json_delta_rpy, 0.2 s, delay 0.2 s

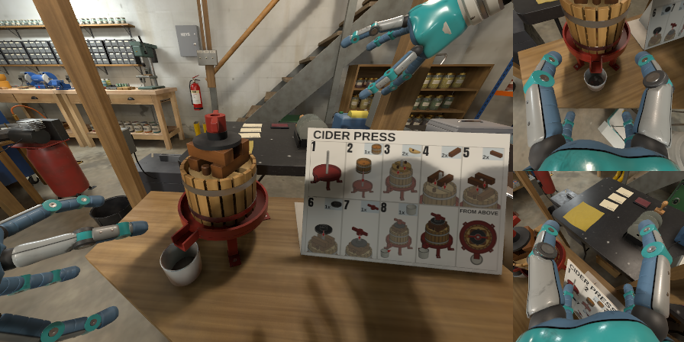R 486 -366 1106, 77 28 -57, -13 -80 -58, 126, tips 0 -72 123, 73 0 123, 0 73 123, -73 0 123. L 343 119 908, 55 -57 -61, -20 -80 56, 123, tips 0 69 123, 69 0 123, 0 -68 123, -68 0 123. Base. Head -17 30. Camera 162 -27 1099, 83 -25 -50, -29 -96 0

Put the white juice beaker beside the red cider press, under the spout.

{}
